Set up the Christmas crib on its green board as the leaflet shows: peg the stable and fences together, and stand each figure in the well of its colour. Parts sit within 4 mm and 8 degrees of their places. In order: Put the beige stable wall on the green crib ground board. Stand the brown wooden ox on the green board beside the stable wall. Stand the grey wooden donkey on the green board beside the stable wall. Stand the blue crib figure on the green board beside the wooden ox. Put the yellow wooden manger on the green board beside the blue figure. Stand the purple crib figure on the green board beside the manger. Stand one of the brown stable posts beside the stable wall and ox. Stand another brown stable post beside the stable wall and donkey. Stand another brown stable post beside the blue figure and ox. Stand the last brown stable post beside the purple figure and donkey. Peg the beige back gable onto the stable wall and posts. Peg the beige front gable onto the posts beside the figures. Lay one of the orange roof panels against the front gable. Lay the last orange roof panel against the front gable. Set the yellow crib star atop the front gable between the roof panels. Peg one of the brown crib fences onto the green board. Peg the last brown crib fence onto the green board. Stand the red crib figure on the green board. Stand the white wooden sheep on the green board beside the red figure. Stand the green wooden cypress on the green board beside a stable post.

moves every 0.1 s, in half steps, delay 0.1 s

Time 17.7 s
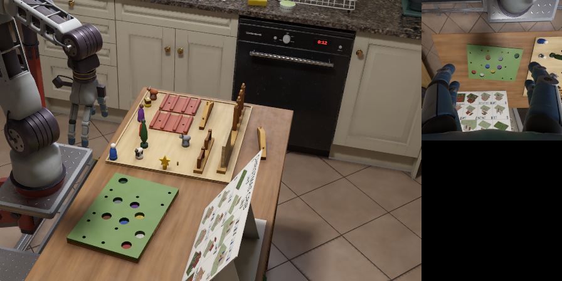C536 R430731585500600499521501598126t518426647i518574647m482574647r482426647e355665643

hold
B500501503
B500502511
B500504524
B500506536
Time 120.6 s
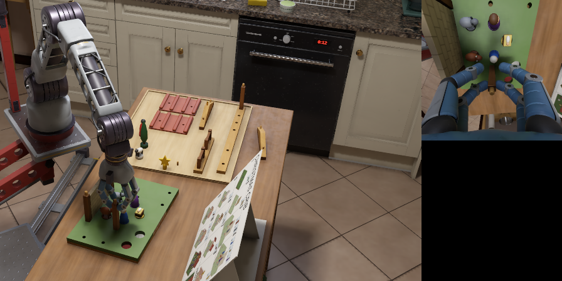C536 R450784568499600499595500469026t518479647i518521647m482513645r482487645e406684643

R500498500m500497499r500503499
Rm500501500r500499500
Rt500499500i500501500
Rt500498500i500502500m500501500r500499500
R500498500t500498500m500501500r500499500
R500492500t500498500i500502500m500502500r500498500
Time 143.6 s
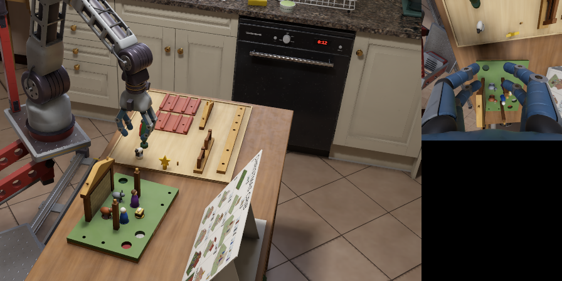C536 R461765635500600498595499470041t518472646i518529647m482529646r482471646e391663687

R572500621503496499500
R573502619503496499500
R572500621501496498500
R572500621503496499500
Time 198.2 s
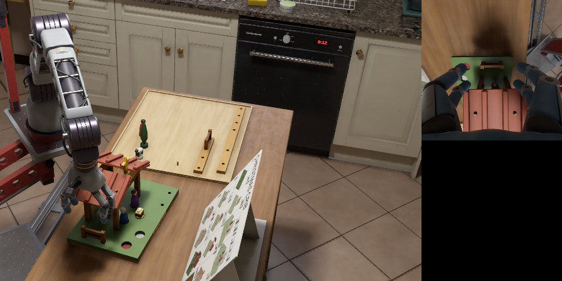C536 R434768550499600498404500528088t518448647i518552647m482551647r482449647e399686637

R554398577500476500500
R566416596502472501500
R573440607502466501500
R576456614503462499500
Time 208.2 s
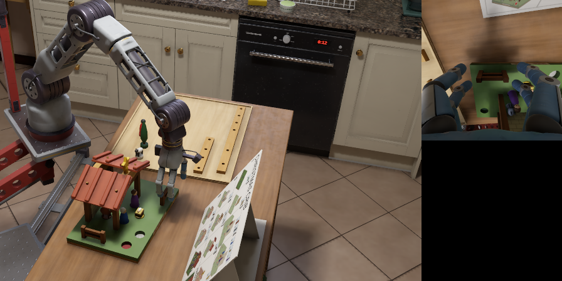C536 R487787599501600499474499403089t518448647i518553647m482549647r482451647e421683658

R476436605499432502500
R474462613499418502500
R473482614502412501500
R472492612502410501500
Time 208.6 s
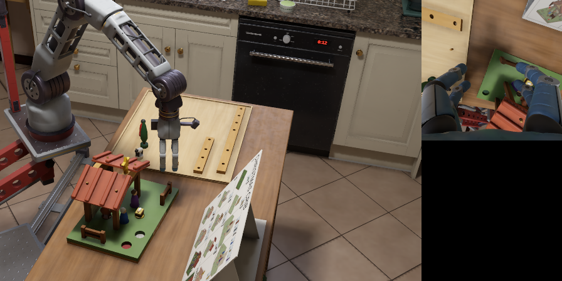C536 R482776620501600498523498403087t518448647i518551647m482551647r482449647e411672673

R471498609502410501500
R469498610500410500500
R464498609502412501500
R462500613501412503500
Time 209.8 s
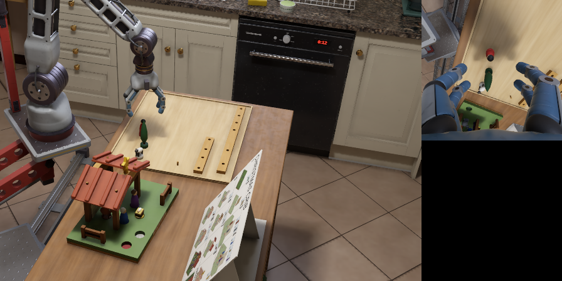C536 R457781689501600498594500534087t518448647i518551647m482551647r482449647e382661699

R491538518503492499500
R498524508503496499500
hold
hold
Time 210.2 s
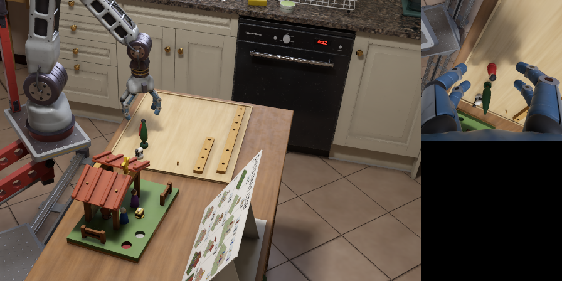C536 R456788693501600500592499540087t518448647i518551647m482551647r482449647e385662699

R500500500
hold
hold
R500506500t500505500i500497500m500497500r500502500
R500514500t500508500i500494500m500494500r500506500
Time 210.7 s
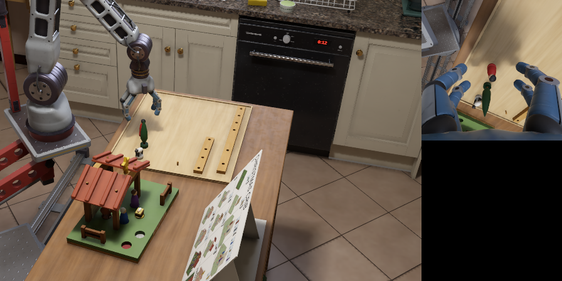C536 R456788693501600500592499540086t518449647i518551647m482551647r482449647e386662699

R500522500t500511500i500491500m500491500r500509500
R500526500t500509500i500489500m500489500r500511500
R500528500t500506500i500488500m500488500r500511500
R500528500t500504500i500488500m500488500r500512500
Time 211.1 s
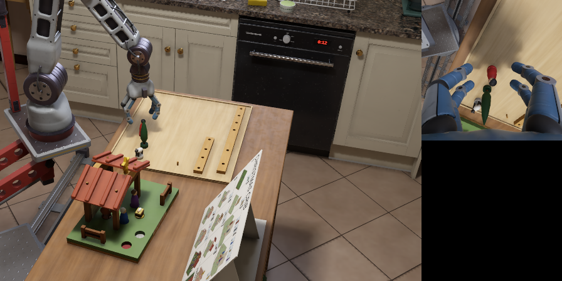C536 R456793693501600500592499540063t518460647i518540647m482540647r482460647e390662699

R500528500t500505500i500488500m500488500r500512500
R500528500t500508500i500489500m500489500r500511500
R500526500t500510500i500495500m500495500r500505500
R500524500t500501499r500502499
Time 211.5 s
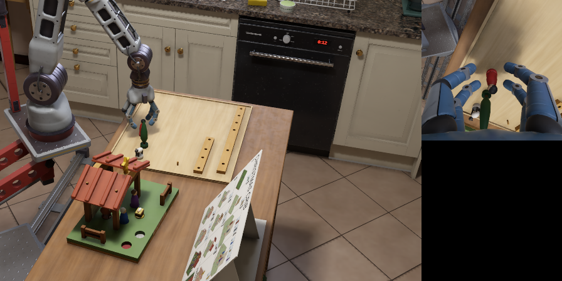C536 R456799693501600500592499540043t518468647i518527647m482528647r482472647e395663698

R501516498t500505499i500492498m500492498r500509498
R500510500t500502500i500498500m500498500r500502500
R500504500t500504500
Rt500501500i500499500m500499500r500501500
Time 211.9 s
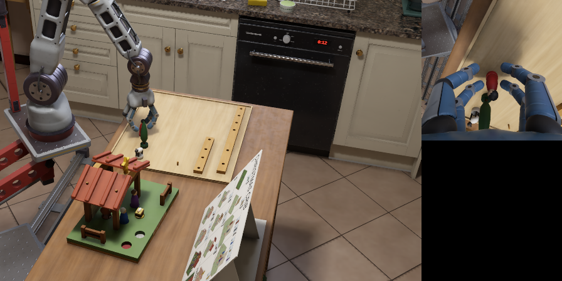C536 R456801693501600500592499540036t518472647i518524646m482524647r482476647e398664698

Rt500506499i500491498m500491498r500509498
Rt500502500i500501500m500501500r500499500
hold
Rm500496500r500504500
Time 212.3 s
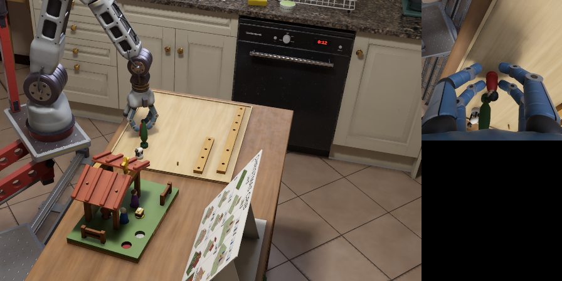C536 R456801693501600500592499540031t518475646i518523646m482523646r482477646e398664698

Rm500493498r500507498
hold
Rm500493498r500507498
Rm500492497r500508497
hold
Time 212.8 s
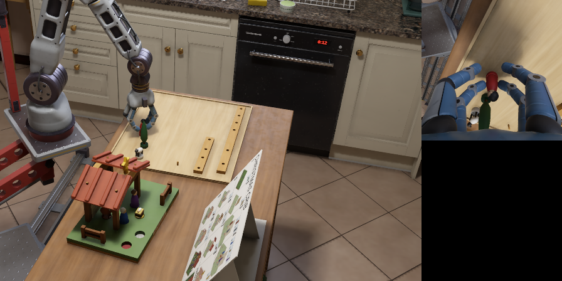C536 R456801693501600500592499540034t518475646i518525647m482518645r482482645e398664698

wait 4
R500490500
R500476500
R501444498500504500500
R501416494500508500500
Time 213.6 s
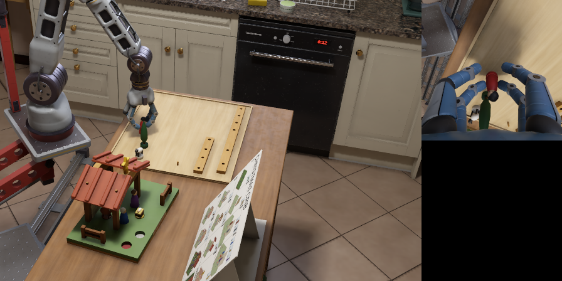C536 R456796693501600500592499539034t518475646i518525647m482518645r482482645e393663698

R504384486500512500500
R508370475499518502500
R510362460499524502500
R513366444500530500500
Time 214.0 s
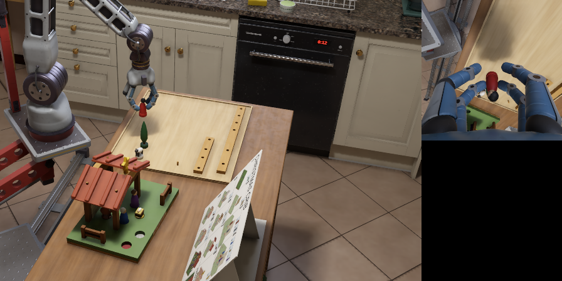C536 R457771688501600499596499528034t518475646i518525647m482518645r482482645e375661700

R517376426500536500500
R519388411499542502500
R522402394501550503500
R522414382499558502500
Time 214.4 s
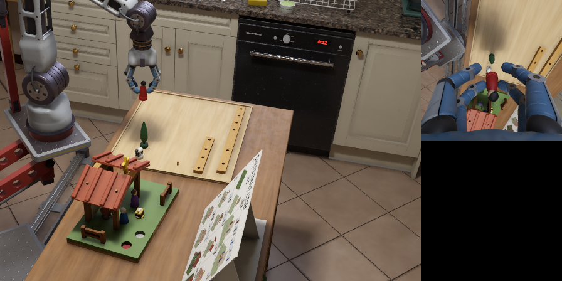C536 R460748671501600500600499500034t518475646i518525647m482518645r482482645e373661700

R524430372499564502500
R521444365499570502500
R520456360500576500500
R517466356498580499500
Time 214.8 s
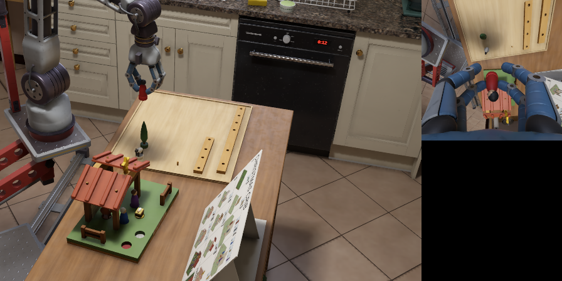C536 R463735645501600500589500454034t518475646i518525647m482518645r482482645e383661693

R514474354497582501500
R510482352499586502500
R506488352499590502500
R503496352497592501500
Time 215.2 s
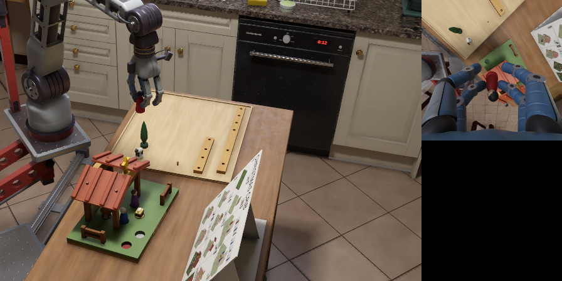C536 R465730615500600500548500412034t518475646i518525647m482518645r482482645e395666679

R500502353497592501500
R499508355498594499500
R497516355498596499500
R495524359497596501500
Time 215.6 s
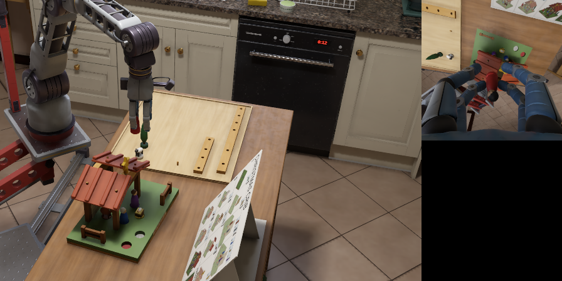C536 R464731586501600500484500401034t518475646i518525647m482518645r482482645e405674659

R494540360499592502500
R493554365500588500500
R492574374498580499500
R491590387497570501500
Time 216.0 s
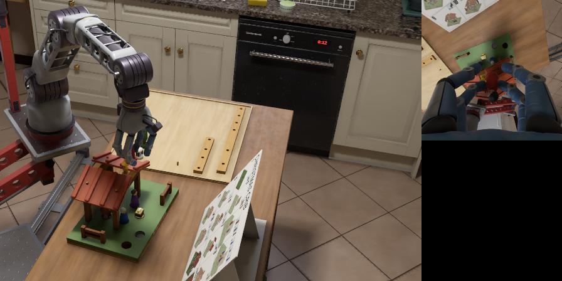C536 R463742559500600500430500429034t518475646i518525647m482518645r482482645e412691638

R493608404497558501500
R495622420498548499500
R496632441498538499500
R498640457500528500500
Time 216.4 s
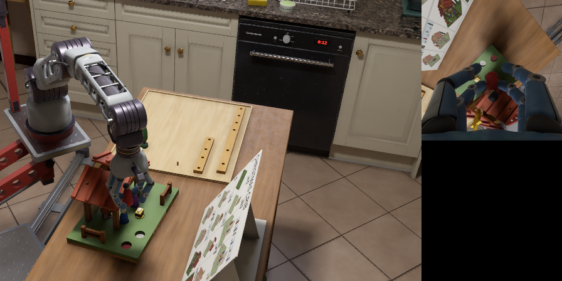C536 R461765542500600499409500458034t518475646i518525647m482518645r482482645e415706625

R499640474500520500500
R499634486498516499500
R492600509498510499500
R488564528
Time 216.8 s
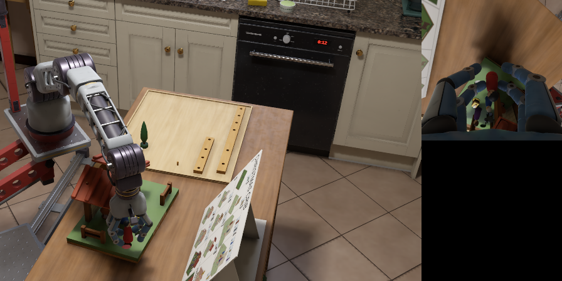C536 R460791539500600500405500469034t518475646i518525647m482518645r482482645e416712620

R490528532
R493514524
R495506511
hold
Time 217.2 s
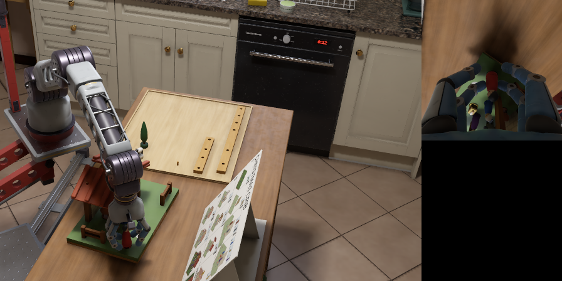C536 R459796543500600499405500469034t518475646i518525647m482518645r482482645e415707623

hold
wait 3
R502500501499500502500
R502502501
R502504501
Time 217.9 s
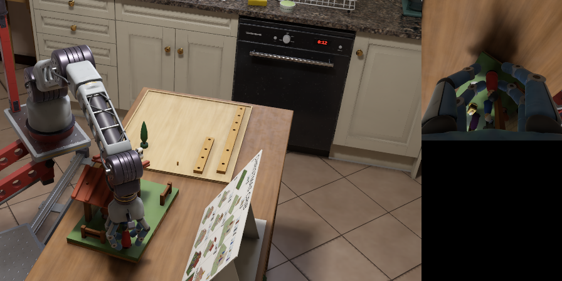C536 R459796543500600499405499469034t518475646i518525647m482518645r482482645e415707624

R500504500
R500506500
R500508500
R500510500
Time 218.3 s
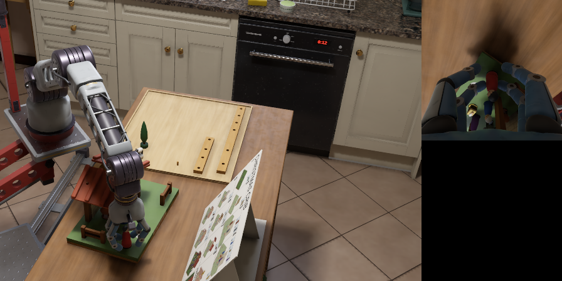C536 R459797543500600499405499469034t518475646i518525647m482518645r482482645e415707623

R500510500
R500510500
R500510500
R500510500
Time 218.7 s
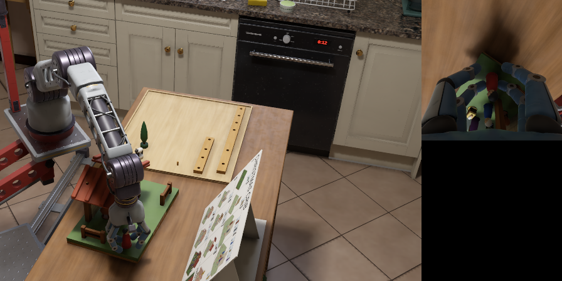C536 R459799543500600499405499469034t518475646i518525647m482518645r482482645e415708623

R500510500
hold
hold
hold
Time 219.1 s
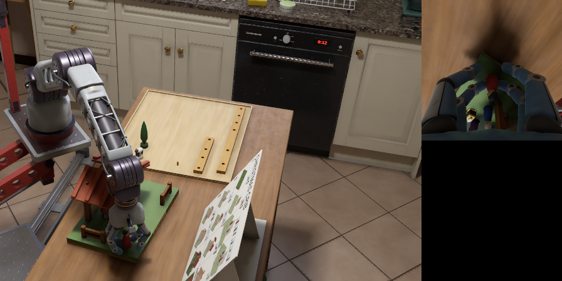C536 R459800543500600499405499469034t518475646i518525647m482518645r482482645e416709623

Rm500495498r500506498
R500498500m500498499r500502499
Rm500501500r500499500
Rt500499500i500501500
Rt500498500i500502500m500501500r500499500
R500498500m500501500r500499500
R500490500m500501500r500499500
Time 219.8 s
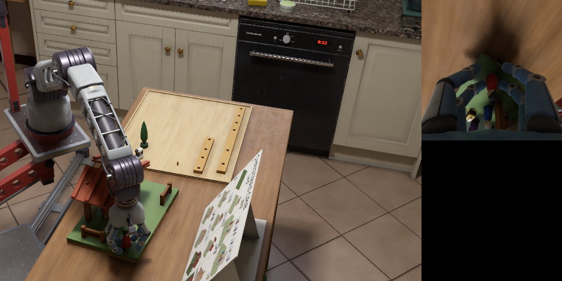C536 R459800543500600499405499469037t518473646i518526647m482520645r482481645e416708623

R500478500m500501500r500498500
R500448500m500505501r500495501
R501416503m500506501r500494501
R501380505503496499500
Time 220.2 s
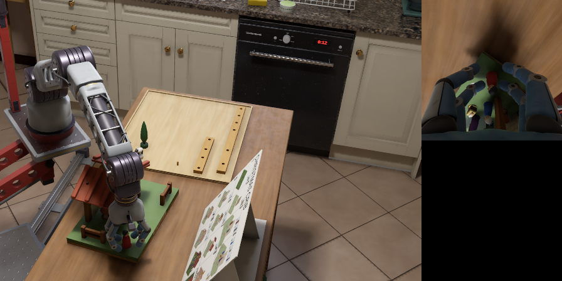C536 R459793543500600499405499469038t518473646i518527647m482522646r482478646e415705625

R501366514503488499500r500497501
R499358532504480498500
R498364553505474496500m500501500r500499500
R498378576508464495500r500499500
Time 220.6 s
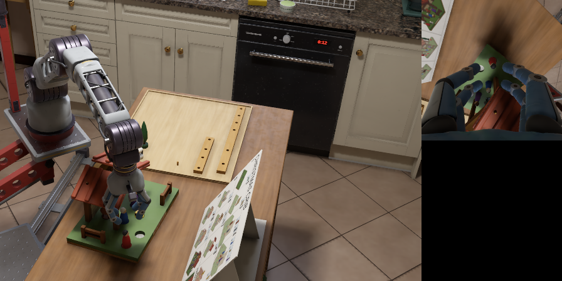C536 R459766548501600500408501460038t518473646i518527647m482526646r482474647e411696631

R498394595509454494500
R498414616509442489500
R495434628510432487500
R498454639510424483500
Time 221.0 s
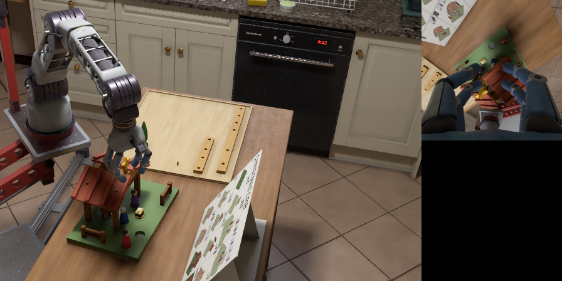C536 R459746568506600506427508432038t518473646i518527647m482526646r482473647e405681647

R498472642510418480500
R496484645507414476500
R498496646507412474500
R497508648506412471500
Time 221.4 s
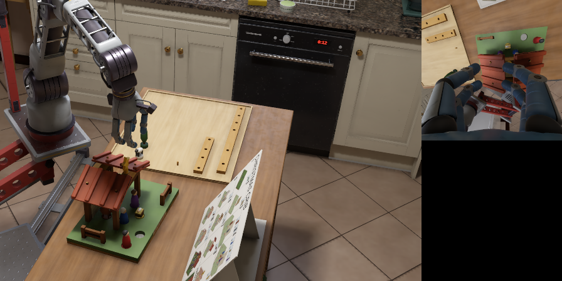C536 R459741597513598516478519404038t518473646i518527647m482526646r482473647e396669667

R498520646505414468500
R497532643502418466500
R498546639501424468500
R497566632500432469500
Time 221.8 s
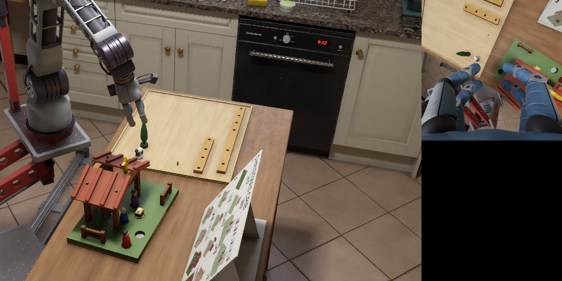C536 R459745627520594527539518410038t518473646i518527647m482526646r482473647e387663682

R497584620499442471500
R497604601498452476500
R498618585498462480500
R499632563499472486500
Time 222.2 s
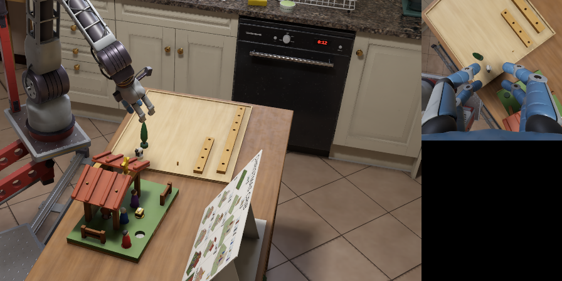C536 R459763650525590535573506432038t518473646i518527647m482526646r482473647e385662687

R497632543498480487500
R498616522498486492500
R498586511499492495500
R501554503499496497500
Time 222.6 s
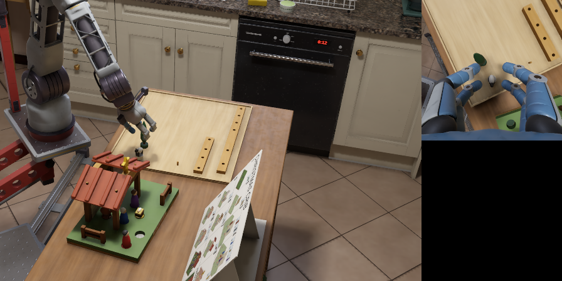C536 R459787658527589537582500442038t518473646i518527647m482526646r482473647e394665679

R500530500
hold
hold
hold
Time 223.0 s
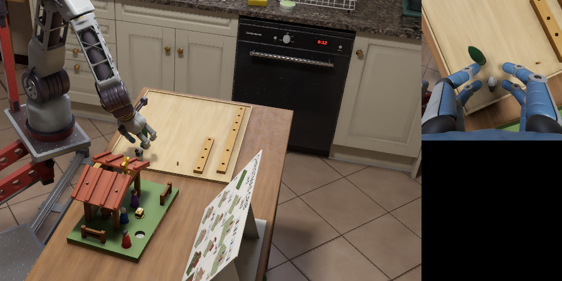C536 R459793658527589538582499443038t518473646i518527647m482526646r482473647e397666677

R500500500
hold
R500506500t500503500i500496500m500498500r500503500
R500514500t500505500i500495500m500496500r500504500
R500522500t500501500i500499500m500500501r500501500
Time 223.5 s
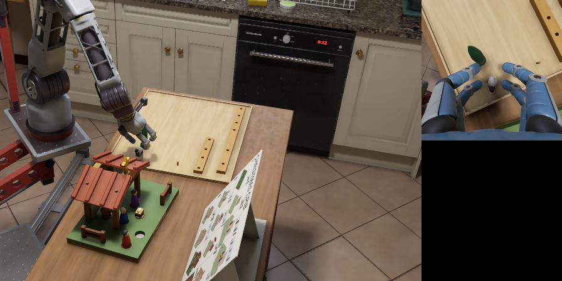C536 R459794658527589538582499443033t518475646i518525647m482525646r482475647e397667676

R500528500t500504499i500494498m500494499r500507498
R500528500t500501500i500499500m500499500r500501500
R500522500i500497500m500497500r500503500
R500512500t500506499i500491498m500492498r500508498
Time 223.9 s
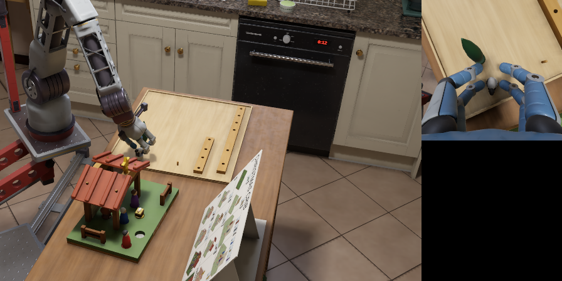C536 R459799658527588538582499443028t518477646i518522646m482522646r482478646e401668673

Rt500501500i500498500m500498500r500502500
Rt500499501i500502501m500501501r500498501
Rt500497501
Ri500504501m500503501
